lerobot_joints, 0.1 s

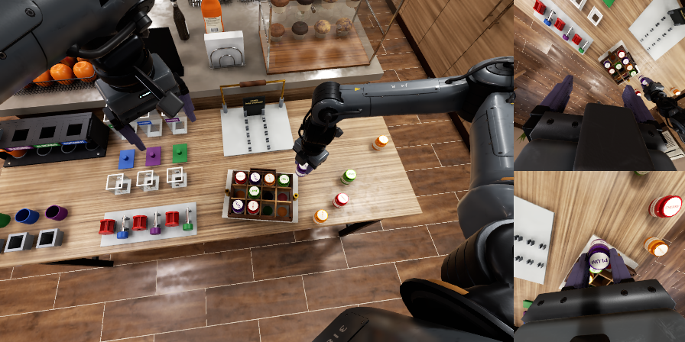R joints 72 68 -97 111 -70 -15 37, 379 -363 899, 0 0 -100, -100 -7 0, 38. L joints 127 -6 -114 70 -78 44 163, 508 -49 1244, 0 0 -100, 0 -100 0, 94. Torso joints 736. Base. Camera 207 -36 1606, 32 -24 -91, -60 -80 0
{"right_j1.pos": 71.7, "right_j2.pos": 67.6, "right_j3.pos": -97.0, "right_j4.pos": 110.9, "right_j5.pos": -69.9, "right_j6.pos": -15.0, "right_j7.pos": 37.2, "right_grip.pos": 40, "left_j1.pos": 127.1, "left_j2.pos": -6.4, "left_j3.pos": -113.8, "left_j4.pos": 69.7, "left_j5.pos": -77.9, "left_j6.pos": 44.1, "left_j7.pos": 162.9, "left_grip.pos": 100, "t1.pos": 736.0, "forward.pos": 0.0, "left.pos": 0.0, "turn_left.pos": 0.0}

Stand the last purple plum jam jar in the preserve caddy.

{"right_j1.pos": 72.6, "right_j2.pos": 60.8, "right_j3.pos": -96.5, "right_j4.pos": 113.0, "right_j5.pos": -73.1, "right_j6.pos": -16.2, "right_j7.pos": 46.4, "right_grip.pos": 0, "left_j1.pos": 127.1, "left_j2.pos": -6.3, "left_j3.pos": -113.8, "left_j4.pos": 69.7, "left_j5.pos": -77.8, "left_j6.pos": 44.1, "left_j7.pos": 162.9, "left_grip.pos": 100, "t1.pos": 736.1, "forward.pos": 0.2, "left.pos": 0.0, "turn_left.pos": 0.0}
